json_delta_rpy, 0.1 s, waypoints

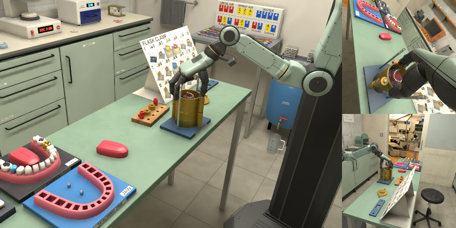R 341 -407 991, -7 -9 -99, 80 -60 0, 86, tips 20 7 149, 31 113 152, 8 112 150, -13 51 68. Base. Camera 1207 251 1489, -67 -57 -48, -68 73 6

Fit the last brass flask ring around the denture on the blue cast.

{"arm": {"position": {"x": -0.2, "y": 0.5, "z": 0.6}, "rotation": {"roll": 0.1, "pitch": 0.1, "yaw": 0.0}, "grip": 0.62, "thumb": {"thumb_x": 0.0, "thumb_y": 16.0, "thumb_z": 0.0}, "index": {"index_x": -1.0, "index_y": -5.0, "index_z": 1.0}, "middle": {"middle_x": 0.0, "middle_y": -10.0, "middle_z": 0.0}, "ring": {"ring_x": 0.0, "ring_y": -0.8, "ring_z": 0.5}}, "base": {"forward": -0.6, "left": 0.0, "turn_left": 0.0}}
